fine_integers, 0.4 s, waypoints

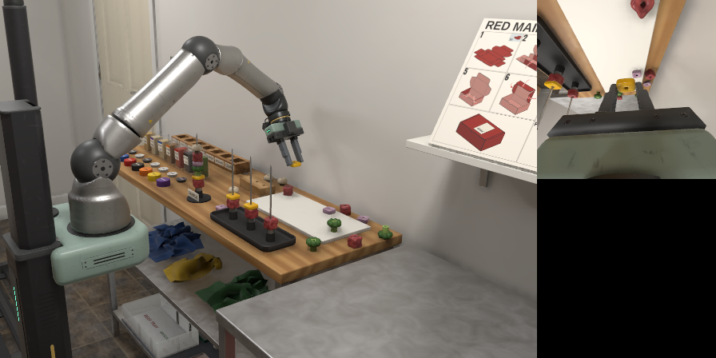R 653 0 1032, 2 -53 -85, 100 3 0, 33. Base. Camera -402 -1340 1532, 55 77 -31, 81 -58 0
65342,-26,103230,18693,19324,-5330,3262,0,0,0

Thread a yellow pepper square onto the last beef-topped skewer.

59294,-5063,107548,23323,14848,-6751,3061,8,85,7
